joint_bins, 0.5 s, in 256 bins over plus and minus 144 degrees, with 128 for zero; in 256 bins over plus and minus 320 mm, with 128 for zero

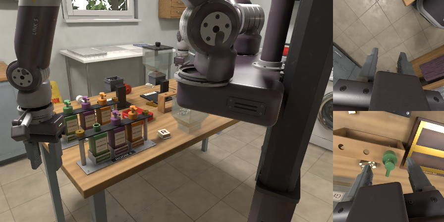R joints 41 47 28 73 0 32 -44, 404 -481 164, 0 1 -100, 5 -100 -1, 69. L joints 35 33 39 90 1 18 -101, 364 397 165, 1 0 -100, -91 -41 -1, 41. Torso joints 883. Base. Camera -103 690 521, 41 -82 -40, -88 -46 3

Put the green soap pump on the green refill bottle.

128 129 129 128 128 126 129 133 128 128 128 128 128 128 128 111 128 128 128 128
